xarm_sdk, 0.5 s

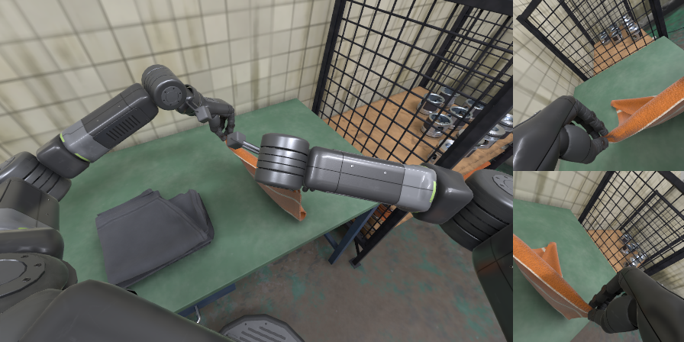R 403 56 1064, 8 -2 -100, 96 -25 8, 0, tips 16 38 125, 22 52 126, 5 51 124, -12 47 121, -28 49 109. L 505 285 1063, 8 -4 -100, -89 45 -8, 0, tips 16 -40 124, 22 -53 126, 5 -55 127, -13 -47 122, -28 -49 109. Base. Head 20 49. Camera 66 30 1480, 62 22 -75, 34 -94 0
right.set_servo_cartesian([402.6, 55.6, 1063.6, 175.6, -0.1, 75.4])
right.set_gripper_position(0)
right.move_thumb(15.8, 37.9, 125.3)
right.move_index(21.6, 52.3, 126.2)
right.move_middle(5.4, 51.1, 124.1)
right.move_ring(-12.3, 46.9, 121.2)
right.move_little(-27.6, 49.0, 109.3)
left.set_servo_cartesian([504.7, 284.9, 1063.2, -175.2, 0.0, -116.5])
left.set_gripper_position(0)
left.move_thumb(15.9, -39.6, 124.1)
left.move_index(22.4, -53.4, 126.1)
left.move_middle(4.9, -54.7, 126.6)
left.move_ring(-12.6, -46.9, 121.9)
left.move_little(-28.0, -49.4, 109.5)
base.move(0.0, 0.0, 0.0)
head.move(20.0, 48.7)

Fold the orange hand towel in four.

right.set_servo_cartesian([403.7, 55.2, 1130.1, 171.7, -0.2, 76.7])
right.set_gripper_position(4)
right.move_thumb(20.4, 79.0, 102.5)
right.move_index(18.3, 26.8, 114.1)
right.move_middle(5.2, 42.7, 119.5)
right.move_little(-27.0, 48.5, 109.2)
left.set_servo_cartesian([505.6, 284.7, 1129.6, -171.5, -0.1, -117.5])
left.move_thumb(20.1, -77.0, 103.0)
left.move_index(18.6, -30.6, 114.8)
left.move_middle(5.0, -41.2, 119.6)
left.move_ring(-12.6, -47.4, 121.8)
left.move_little(-27.9, -49.4, 109.5)
base.move(0.0, 0.1, 0.0)
head.move(19.9, 48.6)
